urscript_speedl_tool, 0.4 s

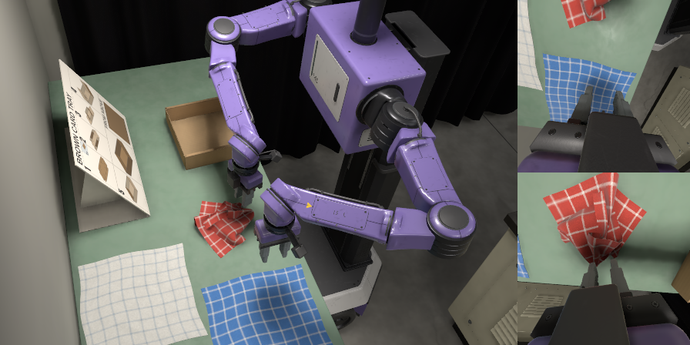R 30 1109 873, 0 100 -1, -58 1 81, 26. L 105 1054 663, 0 100 0, 95 0 32, 40. Base. Camera 1185, 5 75 66, 100 -7 0

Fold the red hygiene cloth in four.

speedl(in_tool([0.003, 0.061, -0.045, -0.01, -0.01, -0.66]), a=5) # right
rq_move(185) # right
speedl(in_tool([0.000, 0.000, 0.000, 0.00, 0.00, 0.00]), a=5) # left
rq_move(147) # left
set_base([0.000, 0.000, 0.000])
